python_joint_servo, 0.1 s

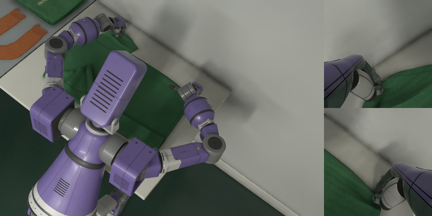R joints 117 44 -90 100 -129 67 -116, 618 -155 822, 0 0 -100, 100 0 0, 0, tips 17 44 122, 22 58 126, 4 58 125, -12 52 122. L joints 119 46 -95 60 77 -39 21, 729 345 818, 10 0 -99, -99 0 -10, 0, tips 16 -45 122, 21 -59 126, 5 -53 124, -12 -51 122. Torso joints 307. Base. Camera -432 -456 2507, 47 19 -86, 55 -83 11
right.servo_j([2.039, 0.776, -1.573, 1.745, -2.252, 1.163, -2.021])
right.gripper.move(0.000)
right.move_thumb(0.017, 0.044, 0.122)
right.move_index(0.022, 0.058, 0.126)
right.move_middle(0.004, 0.058, 0.125)
right.move_ring(-0.012, 0.052, 0.122)
left.servo_j([2.075, 0.808, -1.658, 1.043, 1.340, -0.686, 0.367])
left.gripper.move(0.000)
left.move_thumb(0.016, -0.045, 0.122)
left.move_index(0.021, -0.059, 0.126)
left.move_middle(0.005, -0.053, 0.124)
left.move_ring(-0.012, -0.051, 0.122)
torso.move(0.307)
base.move(0.000, 0.000, 0.000)

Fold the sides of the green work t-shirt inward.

right.move_thumb(0.019, 0.067, 0.110)
right.move_index(0.020, 0.040, 0.118)
right.move_middle(0.004, 0.049, 0.121)
right.move_ring(-0.012, 0.053, 0.122)
left.servo_j([2.098, 0.807, -1.642, 1.036, 1.365, -0.730, 0.339])
left.move_thumb(0.018, -0.067, 0.110)
left.move_index(0.020, -0.038, 0.118)
left.move_middle(0.005, -0.049, 0.121)
left.move_ring(-0.012, -0.052, 0.122)
